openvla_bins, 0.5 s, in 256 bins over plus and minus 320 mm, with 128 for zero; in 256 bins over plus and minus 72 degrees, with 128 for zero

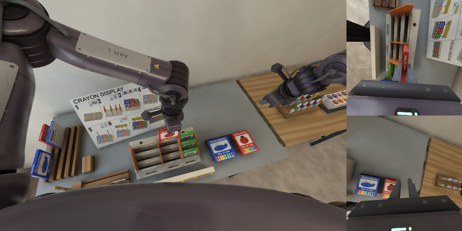R 397 -65 614, 0 17 99, 82 -56 10, 18. L -16 58 591, -7 55 83, -26 -82 52, 12. Base. Head 0 57. Camera 773, 0 -54 -84

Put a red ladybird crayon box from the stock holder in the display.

128 128 128 128 128 128 43 125 139 144 130 132 125 0 128 128 128 128 128
